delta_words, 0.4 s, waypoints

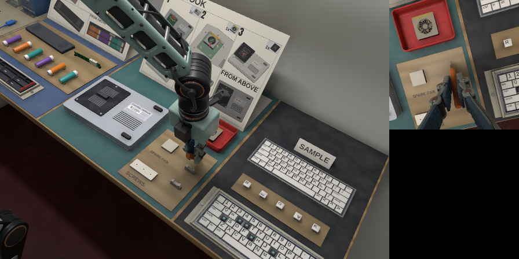R 62 670 540, 10 99 14, 80 0 -60, 12. Base. Camera 739, 7 73 68, 100 -9 0

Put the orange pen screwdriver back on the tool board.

R left 6 down 11 near 8 tipnear 2 tipleft 2 close 3 B500500500
